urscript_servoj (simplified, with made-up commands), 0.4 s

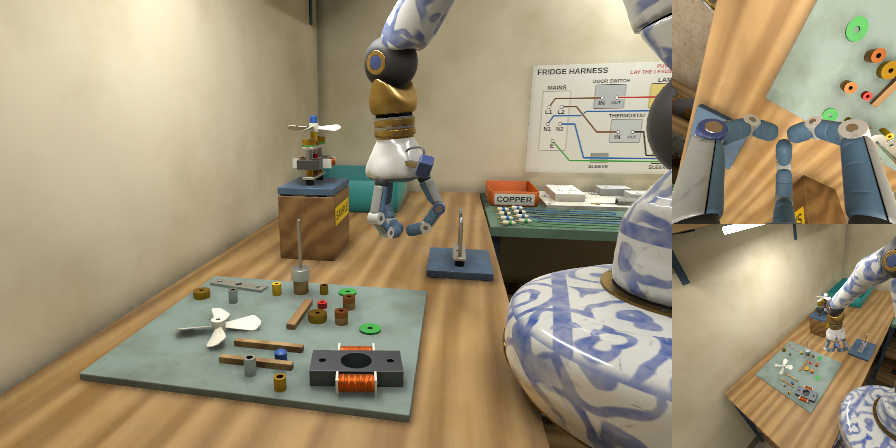R joints 17 19 -4 123 -2 42 -28, 393 -133 96, -7 -2 -100, 98 16 -7, 11, tips 0 -16 129, 11 6 128, -10 6 128. Torso joints 491. Base. Camera 211 558 290, 37 -90 -24, -92 -38 -1
servoj([0.2950, 0.3319, -0.0616, 2.1400, -0.0357, 0.7306, -0.4896])
rq_move(236)
set_thumb([0.000, -0.016, 0.129])
set_index([0.011, 0.006, 0.128])
set_middle([-0.010, 0.006, 0.128])
set_torso([0.491])
set_base([0.000, 0.000, 0.0000])

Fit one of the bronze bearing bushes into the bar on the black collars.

servoj([0.0713, 0.3868, 0.0113, 2.1691, -0.0120, 0.5899, -0.2196])
rq_move(212)
set_thumb([0.000, -0.020, 0.133])
set_index([0.017, 0.010, 0.133])
set_middle([-0.017, 0.010, 0.133])
